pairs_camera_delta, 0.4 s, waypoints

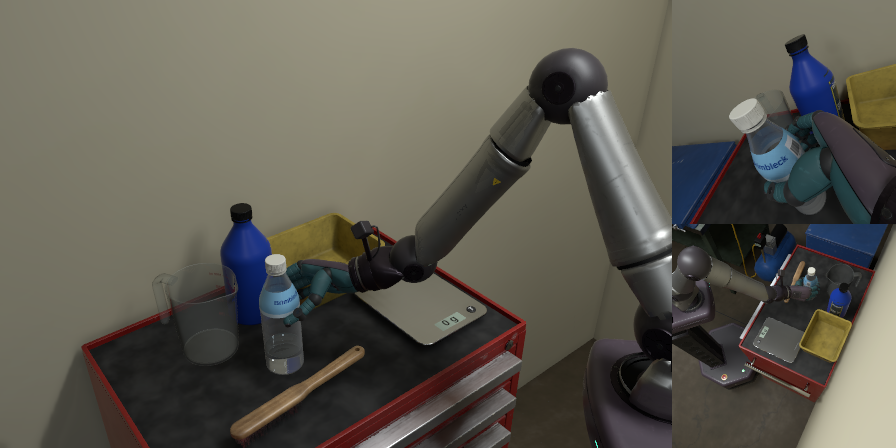R -94 139 1080, -72 67 -17, -56 -41 72, 58, tips 16 11 124, 21 83 125, 4 85 125, -13 82 122, -28 82 109. Camera 787, -3 -86 -51

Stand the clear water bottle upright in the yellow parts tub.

position x=+0 y=-4 z=-1 rotation rx=+0.6 ry=-0.3 rz=+0.0 grip=-17 thumb thumb_x=+0 thumb_y=+15 thumb_z=-1 index index_x=+0 index_y=-10 index_z=-1 middle middle_x=+0 middle_y=-8 middle_z=-1 ring ring_x=+0 ring_y=-2 ring_z=+0 little little_x=+0 little_y=-3 little_z=+0
